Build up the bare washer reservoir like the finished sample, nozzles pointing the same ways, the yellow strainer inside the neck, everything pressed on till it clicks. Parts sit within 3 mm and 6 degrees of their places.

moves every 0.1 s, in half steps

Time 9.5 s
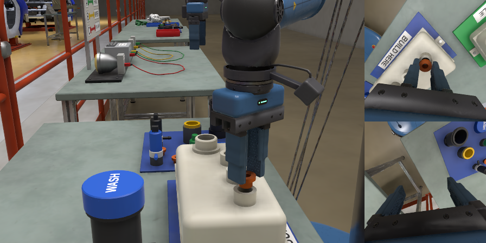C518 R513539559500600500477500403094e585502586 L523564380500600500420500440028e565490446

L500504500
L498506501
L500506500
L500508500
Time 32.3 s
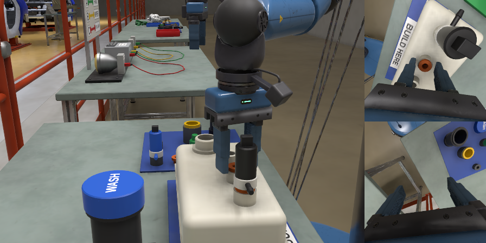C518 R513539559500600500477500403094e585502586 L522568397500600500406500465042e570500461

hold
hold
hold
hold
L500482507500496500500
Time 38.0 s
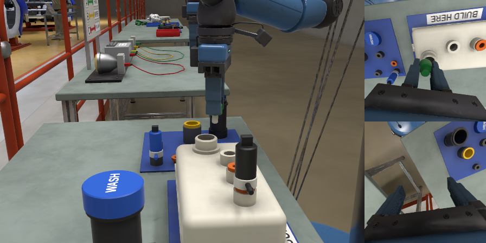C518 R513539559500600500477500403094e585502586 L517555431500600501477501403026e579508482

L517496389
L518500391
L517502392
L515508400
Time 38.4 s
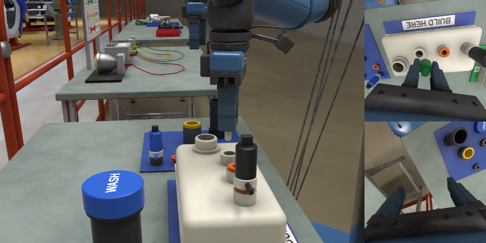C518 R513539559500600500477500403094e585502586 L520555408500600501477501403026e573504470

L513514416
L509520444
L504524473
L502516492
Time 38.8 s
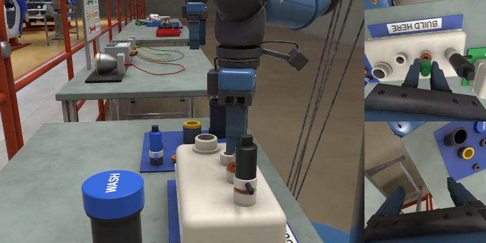C518 R513539559500600500477500403094e585502586 L522560398500600501477501403026e570500461

hold
hold
hold
hold
L500504500
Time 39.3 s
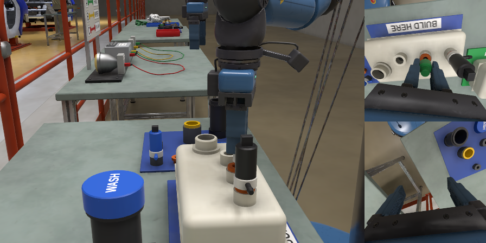C518 R513539559500600500477500403094e585502586 L522560398500600500477500403026e570500461

L500506500
L500508500
L500508500
L500508500
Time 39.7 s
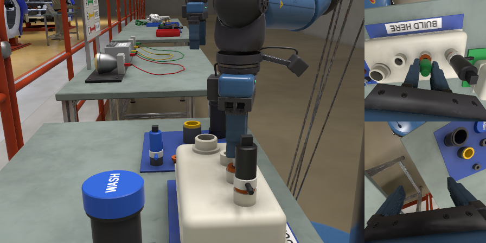C518 R513539559500600500477500403094e585502586 L522562397500600500477500403026e570500461

L501510502
L501510502
L500510500
L500510500
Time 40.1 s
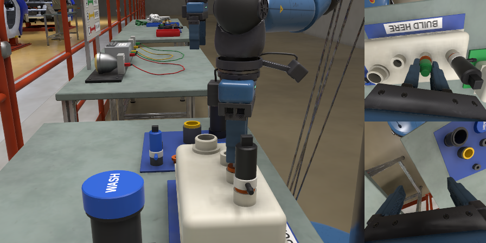C518 R513539559500600500477500403094e585502586 L522564398500600500477500403026e570500461

L500510500
L500510500
L500510500
L500510500
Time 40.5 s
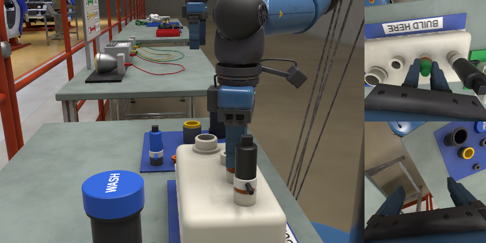C518 R513539559500600500477500403094e585502586 L522566397500600500477500403026e570500461

L501512502
L500512500
hold
hold
L500508500500500500516
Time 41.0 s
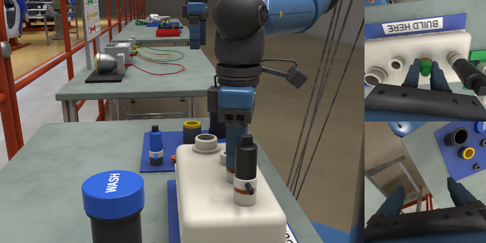C518 R513539559500600500477500403094e585502586 L522566397500600500477500403026e570500461

L500506500
L500504500
hold
hold
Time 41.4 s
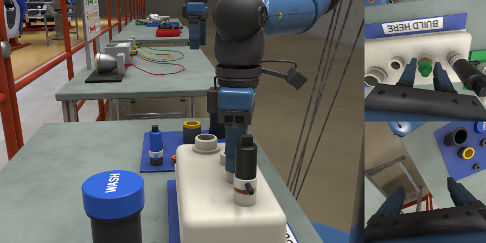C518 R513539559500600500477500403094e585502586 L522567397500600500477500403042e570500461

hold
hold
hold
L501480502498500501500
L499460503
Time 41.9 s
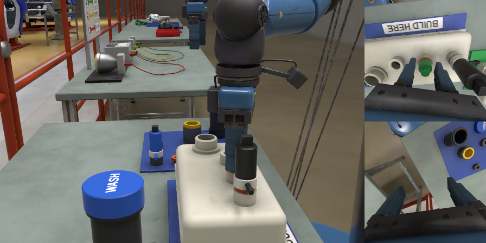C518 R513539559500600500477500403094e585502586 L522565398500600500477500403042e570500461

L490444514
L479440527501500502500
L464458551
L451484572501500502500
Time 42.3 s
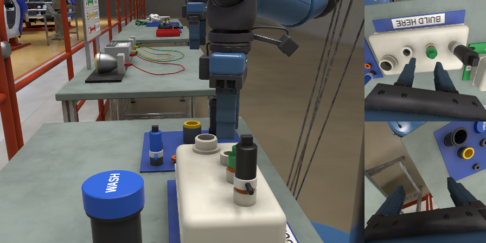C518 R513539559500600500477500403094e585502586 L517554404499600500477499403042e570501465

L445504580502500503500
L444518583
L448526586501500502500
L453528587500500504500
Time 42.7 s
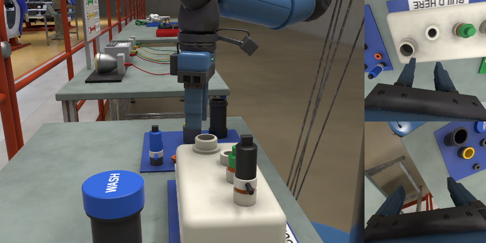C518 R513539559500600500477500403094e585502586 L505557422497600500477500403042e569504473

L463528590
L472528594502500503500
L479528597
L486528597502500503500
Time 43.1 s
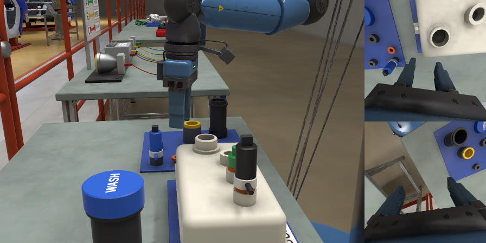C518 R513539559500600500477500403094e585502586 L498564443495600501477499403042e571506481

L491530598
L498534596502500503500
L499546588
L500560578502500503500
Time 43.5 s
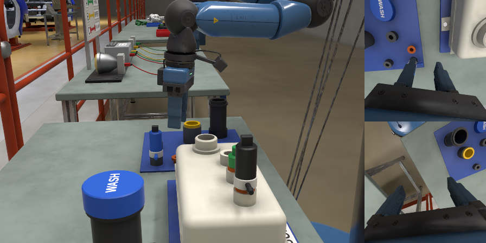C518 R513539559500600500477500403094e585502586 L497572464493600501477500403042e577508488

L498570560
L499574539501500502500
L500560519
L500540507
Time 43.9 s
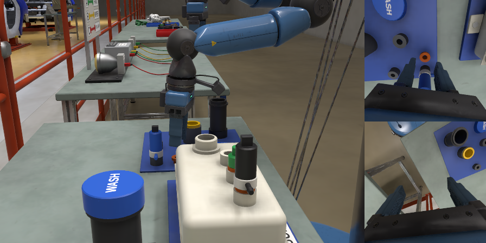C518 R513539559500600500477500403094e585502586 L497587474492600502477500403042e577508490

L501520502
hold
L500498500499500503500
hold
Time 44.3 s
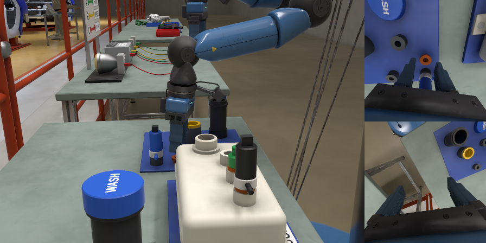C518 R513539559500600500477500403094e585502586 L497589474491600502477500403042e577508490

hold
hold
hold
L501500497
hold
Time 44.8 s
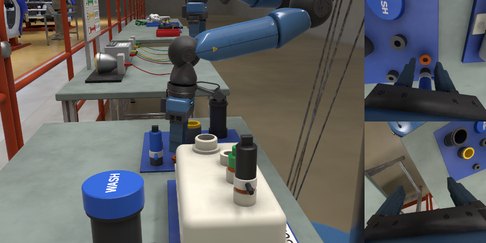C518 R513539559500600500477500403094e585502586 L497590474491600501477499403042e577508490

L500500500
hold
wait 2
L500510500
L500520500
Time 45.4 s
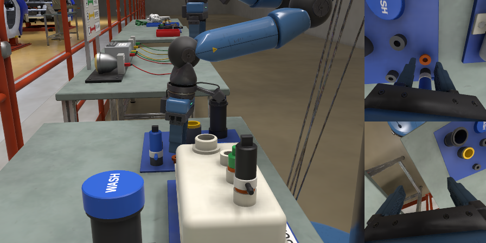C518 R513539559500600500477500403094e585502586 L497591474491600501477499403042e576508490

L500522500502500499500
L498520501502500499460
L500518500500500500460
L500512500500500500460
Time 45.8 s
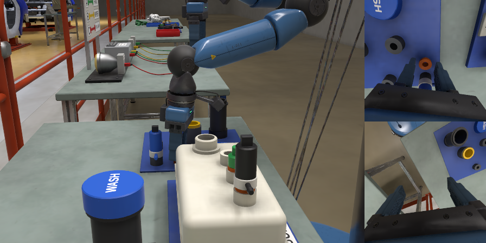C518 R513539559500600500477500403094e585502586 L496595474491600502477500403042e574508490

hold
L500500500
L502500499500500500473
hold
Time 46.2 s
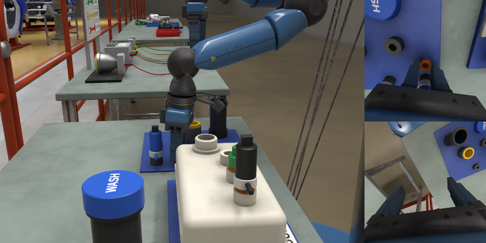C518 R513539559500600500477500403094e585502586 L497596474492600502477500403027e574507489

hold
hold
L500478500
L501454497
L507430488
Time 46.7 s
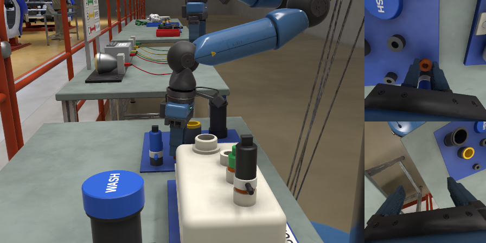C518 R513539559500600500477500403094e585502586 L496591473491600502477500403027e576508490

L511412476
L517408460
L524416444
L530430428
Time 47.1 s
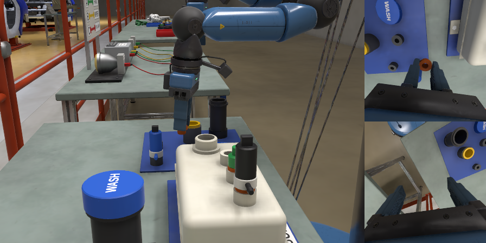C518 R513539559500600500477500403094e585502586 L500572465491600502477500403027e581509490

L534442419499502498500
L537452413
L539458409
L540466406
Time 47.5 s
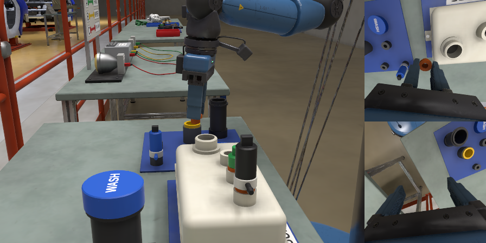C518 R513539559500600500477500403094e585502586 L508560446491600502476500403027e581509486

L540474403
L539482401
L540494403
L537510413
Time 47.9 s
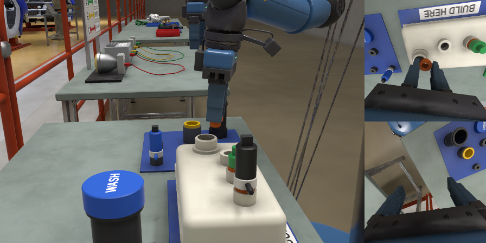C518 R513539559500600500477500403094e585502586 L517556425491600503476501403027e579507479

L530524428
L518532458
L506532484
L503520498
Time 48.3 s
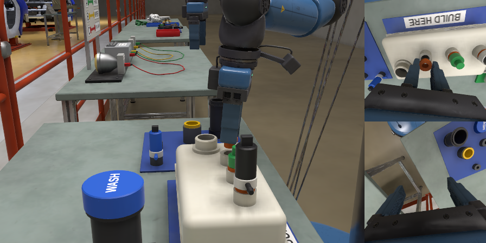C518 R513539559500600500477500403094e585502586 L521563415492600502476500403027e578506474

L501506502
hold
hold
hold
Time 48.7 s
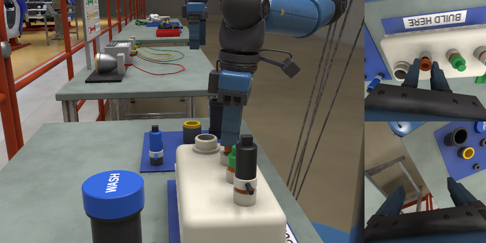C518 R513539559500600500477500403094e585502586 L521564415492600502476500403027e578506475

L500502500
L498504501
L498506501
L500508500
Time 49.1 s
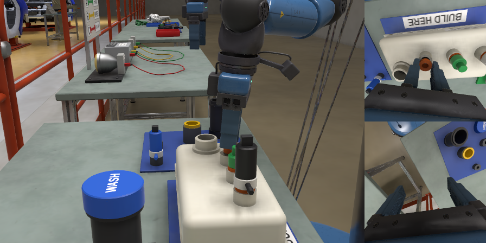C518 R513539559500600500477500403094e585502586 L521565415492600502476500403027e578506475

L501510502
L501510502
L500508500
L500508500
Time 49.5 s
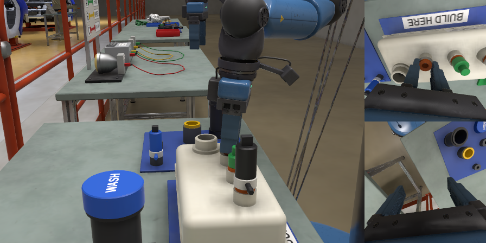C518 R513539559500600500477500403094e585502586 L521567415492600502476500403027e578506475

L500508500
L500510500
L500510500
L500512500
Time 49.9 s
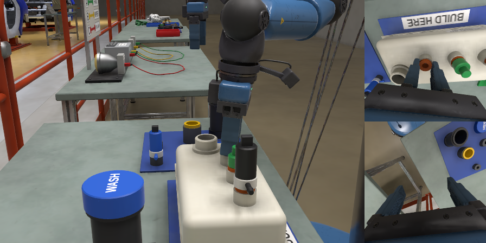C518 R513539559500600500477500403094e585502586 L521568415492600502476500403027e578506474

hold
hold
hold
L500508500500500500515
L500504500
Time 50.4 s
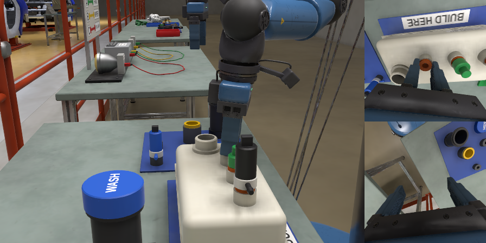C518 R513539559500600500477500403094e585502586 L521568415492600502476500403028e578506474

L500502500
hold
hold
hold
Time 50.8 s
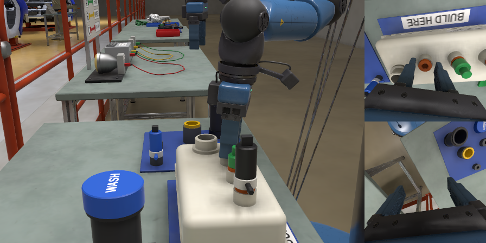C518 R513539559500600500477500403094e585502586 L521568415492600502476500403042e578506474

hold
hold
hold
L498482504499502498500
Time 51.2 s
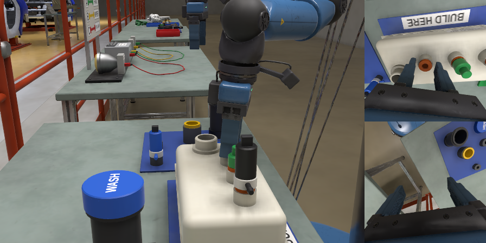C518 R513539559500600500477500403094e585502586 L521568415492600502476500403042e578506475

L491466513499504498504
L477466538499508498500
L461474565501512497500
L449488580501516497500
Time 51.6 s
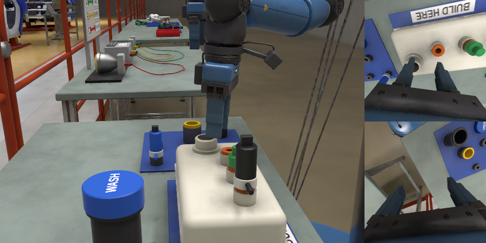C518 R513539559500600500477500403094e585502586 L515561425494600502469500405046e577507478

L445504585500518496500
L444512588500518496500
L444514588499518498500
L444514588499518498500
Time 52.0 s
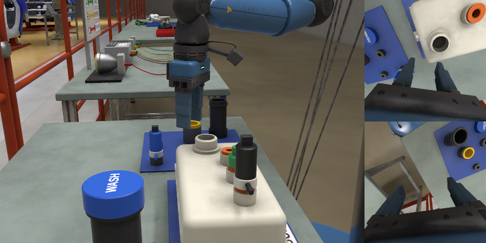C518 R513539559500600500477500403094e585502586 L502564445497600501456500410046e574507482

L447514588501518497500
L446514587501518497500
L443514586499516498500
L447516584499516498500
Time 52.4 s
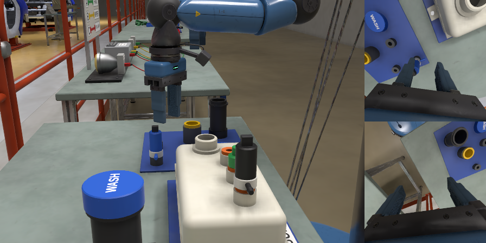C518 R513539559500600500477500403094e585502586 L490567464499600500445500417046e568506486

L452520573499514498500
L467522552500510500500
L483520530500506500500
L493512512
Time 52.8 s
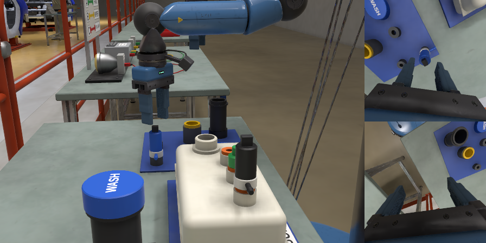C518 R512539559500600500477500403094e585502586 L484572474501600499439500421046e562504488

hold
hold
hold
L500522500
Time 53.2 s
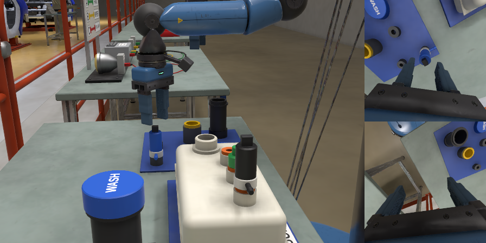C518 R513539559500600500477500403094e585502586 L483573474500600500439500421046e561504488

L500546500
L500560500
L500566500501500502460
L500554500501500502460
